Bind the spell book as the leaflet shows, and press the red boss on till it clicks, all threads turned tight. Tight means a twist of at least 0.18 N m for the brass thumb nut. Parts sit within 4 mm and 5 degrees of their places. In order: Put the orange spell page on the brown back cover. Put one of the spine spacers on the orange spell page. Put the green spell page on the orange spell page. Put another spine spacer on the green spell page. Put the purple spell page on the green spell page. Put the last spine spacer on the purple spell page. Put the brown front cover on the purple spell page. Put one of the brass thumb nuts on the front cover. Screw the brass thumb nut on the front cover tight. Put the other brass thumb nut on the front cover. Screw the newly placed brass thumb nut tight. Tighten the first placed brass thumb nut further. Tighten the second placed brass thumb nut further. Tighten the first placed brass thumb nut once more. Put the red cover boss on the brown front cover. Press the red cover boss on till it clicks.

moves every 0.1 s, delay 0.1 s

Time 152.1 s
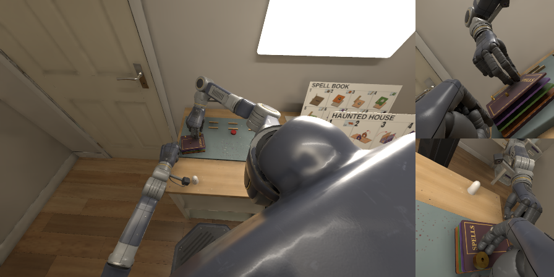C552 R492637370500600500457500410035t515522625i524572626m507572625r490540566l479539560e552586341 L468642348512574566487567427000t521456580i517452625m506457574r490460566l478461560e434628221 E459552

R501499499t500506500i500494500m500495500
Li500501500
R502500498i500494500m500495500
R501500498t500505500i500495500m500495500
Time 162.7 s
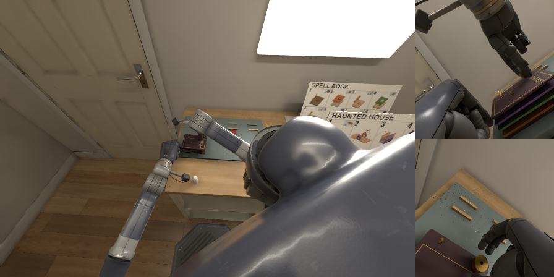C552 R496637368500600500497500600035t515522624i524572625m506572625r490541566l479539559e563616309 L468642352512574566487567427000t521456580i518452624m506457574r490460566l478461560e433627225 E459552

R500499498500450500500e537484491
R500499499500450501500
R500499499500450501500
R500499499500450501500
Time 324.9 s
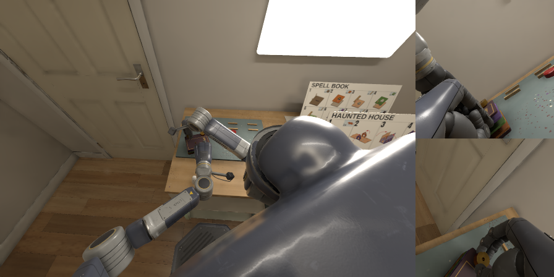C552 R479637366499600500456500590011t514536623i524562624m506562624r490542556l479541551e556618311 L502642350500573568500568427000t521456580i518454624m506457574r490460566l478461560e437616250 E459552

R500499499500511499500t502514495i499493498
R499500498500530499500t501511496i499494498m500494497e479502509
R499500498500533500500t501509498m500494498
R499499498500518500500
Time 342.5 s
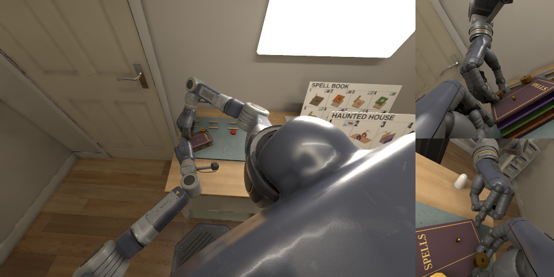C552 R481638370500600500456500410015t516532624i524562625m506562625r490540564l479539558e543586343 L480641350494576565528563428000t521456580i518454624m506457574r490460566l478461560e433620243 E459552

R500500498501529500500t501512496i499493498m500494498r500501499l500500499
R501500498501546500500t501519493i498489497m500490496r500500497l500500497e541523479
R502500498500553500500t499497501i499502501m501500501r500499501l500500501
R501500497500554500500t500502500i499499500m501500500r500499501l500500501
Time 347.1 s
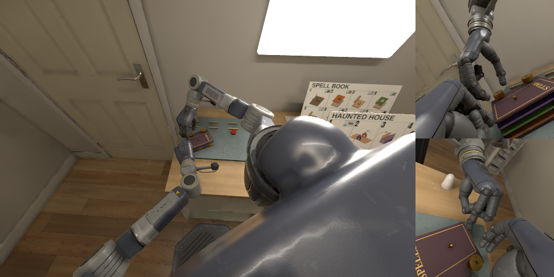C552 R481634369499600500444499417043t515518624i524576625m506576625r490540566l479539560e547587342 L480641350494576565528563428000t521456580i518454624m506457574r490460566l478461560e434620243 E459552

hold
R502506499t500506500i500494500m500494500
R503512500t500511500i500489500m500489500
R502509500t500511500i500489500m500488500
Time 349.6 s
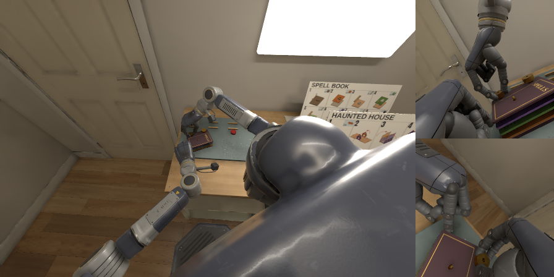C552 R482637370500600500402500481008t513535623i524558625m505560625r490543556l477542551e564598329 L480641350494576565528564428000t521456580i518454624m506457574r490460566l478461560e433620243 E459552

Rt499499500i500500499m500500499l500499501 L500499500
Rt500498499i500502499m500502499r500499500
Rt500498500i499503500m500502500
Rt501493500i499509501m501507500r500500503l501499502
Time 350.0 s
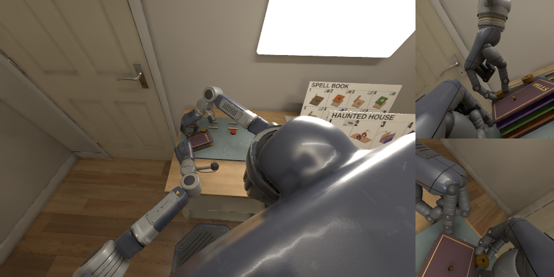C552 R482637370500600500402500481016t512531623i525561624m504564625r490541556l477541552e564598328 L480641350494576565528564428000t521456580i518454624m506457575r490460566l478461560e433620243 E459552

Rt502489501i499513501m501511500r500499505l501499504
Rt503489501i499512501m502510500r500499505l502499505
Rr500499506l501500505
Rr500500505l501500504
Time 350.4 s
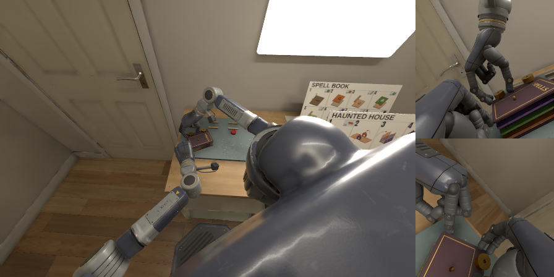C552 R482637369500600500402500481038t514520624i524574625m506574625r490540562l478539557e564598328 L480641350494576565528564428000t521456580i518454624m506457575r490460566l478461560e433620243 E459552

hold
hold
hold
R500498499
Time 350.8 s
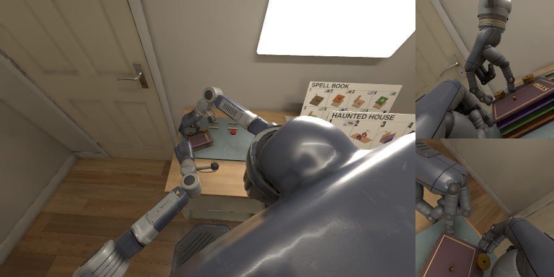C552 R482637369500600500402500481041t515519624i524575625m506575625r490540566l478540559e564598328 L480641350494576565528564428000t521456580i518454624m506457575r490460566l478461560e433620243 E459552

R500496499
R500491498
R500488498500494500500i500501500
R500492499500474500500
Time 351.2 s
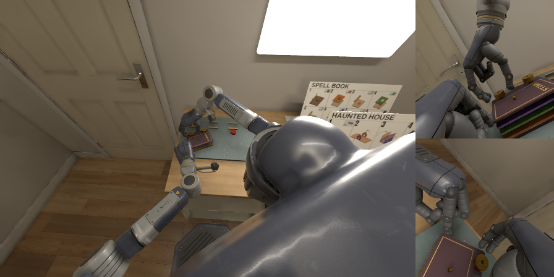C552 R482634369500600500403500478041t515519624i524575625m506575625r490540566l478540559e564597330 L480641350494576565528564428000t521456580i518454624m506457574r490460566l478461560e433620243 E459552

R499497500500456499500
R498499500500449500500e461472530
R498499499500455500500
R499498499500474500500
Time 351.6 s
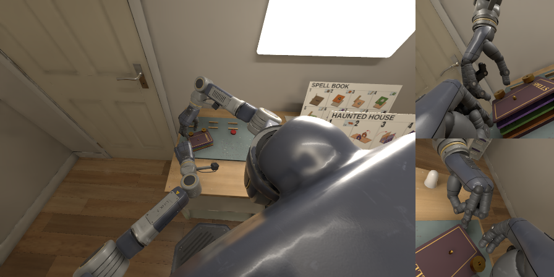C552 R482634370500600500438500421041t515519624i524575625m506575625r490540566l478540559e550587341 L480641350494576565528564428000t521456580i518454624m506457574r490460566l478461560e433620242 E459552

hold
hold
hold
R503497500t500501500i500499500
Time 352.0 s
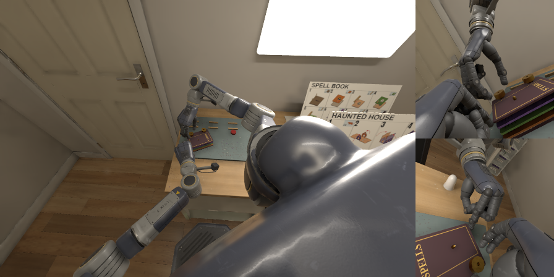C552 R482634370500600500444500417041t515519624i524575625m506575625r490540566l478540559e548586342 L480641350494576565528564428000t521456580i518454624m506457574r490460566l478461560e433620243 E459552

R507494502500499500500t501507499i499496499m500497499r500500499l501500499
R517493506500498500500t500502500i500498500m500498500r500500501l500499500
R527495510500497500500t501508499i500496499m500496499r500500499l500500499
R533498513501496500500t500498501i500501501m500501501r500500501l500500501 L500499500
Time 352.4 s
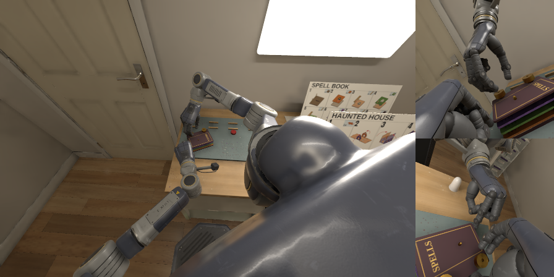C552 R489632373500600500446500416035t515523624i524573625m506573625r490540566l479539559e551585342 L480641350494576565528564428000t521456580i518454624m506457574r490460566l478461560e433620243 E459552

R531502513501496500500m500501501e509494500 L499499502
R521506508e505495501 L498499503
R510508503 L498499502
R503508500
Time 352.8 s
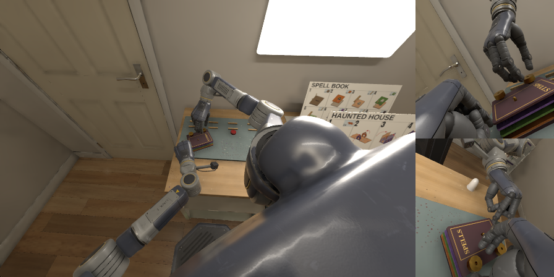C552 R498634377500600500449500414037t515521625i523574626m506574626r490540566l479539560e554583341 L479641351494576565528564428000t521456580i518454624m506457574r490460566l478461560e433620243 E459552

R501506499i500499500
R500502498500499500500 L500499499
hold
hold
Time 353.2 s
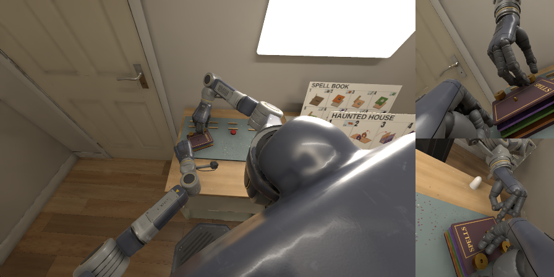C552 R499636377500600500450500413037t515521625i523573626m506574626r490540566l479539560e553584341 L479641352494576565528564428000t521456580i518454624m506457574r490460566l478461560e433620243 E459552

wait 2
R499502499t500505500i500495500m500495500
R499505499t500512500i500488500m500487500
Rt500507499i500496499m500497499r500500499l500500499
Rt500502500i500496500m500497500r499500500l500499500
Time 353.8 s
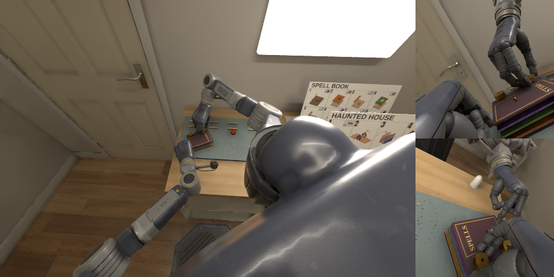C552 R499638377500600500450500413021t515529625i524565626m506565626r490540566l479539560e553585341 L479641352494576565528564428000t521456580i518454624m506457574r490460566l478461560e433620243 E459552

R500499499t500501499i500497499m500498499
Rt501510497i499492498m500492498r500500499l500500499
Rt502519494i499489497m500489496r500500497l501500497
Rt502523492i498487496m500488495
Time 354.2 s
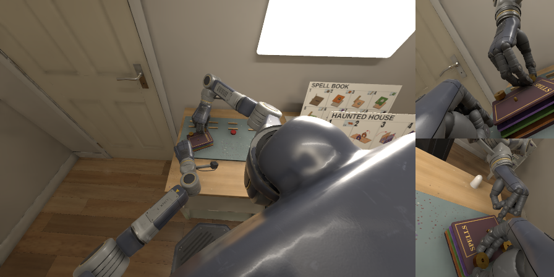C552 R499638377500600500450500413017t515531624i524563625m506564625r490540565l479539559e553585341 L479641352494576565528564428000t521456580i518454624m506457574r490460566l478461560e433620244 E459552

R500499499r500500497l501501497
R500499499500504500500r500500497
R500499498500523500500l501500498
R501500498500543500500r500500497l500500498e535520478
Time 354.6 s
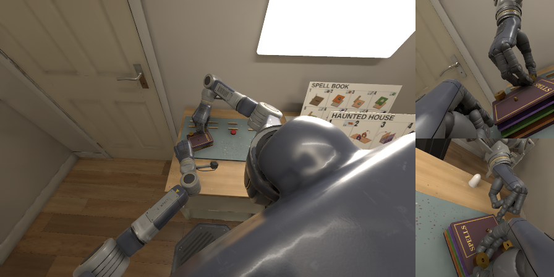C552 R499638377500600500438500422016t515531624i524562625m507563625r490540561l479540555e556587339 L479641352494576565528564428000t521456580i518454624m506457574r490460566l478461560e433620243 E459552

R502499498500552500500i498490497l500500498
R502499497500553500500
R500500497500554500500t504521493r500501497l500501498e530525462
R499500497500554500500t504519494m499490496l500501498
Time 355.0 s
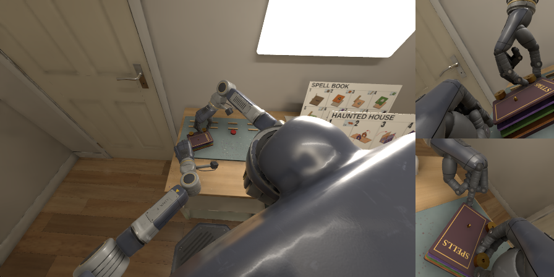C552 R499638377501600500401500490009t514535623i523560625m506560624r490540559l479540553e571598324 L479641352494576565528564428000t521456580i518454624m506457574r490460566l478461560e433620244 E459552

R499499497501552500500t503518494i499490497m499491497
R499499497501549500500r500501499l500501499
R498499498500532501500m500491497l500501499
R498500499500512501500t502515494r499501499
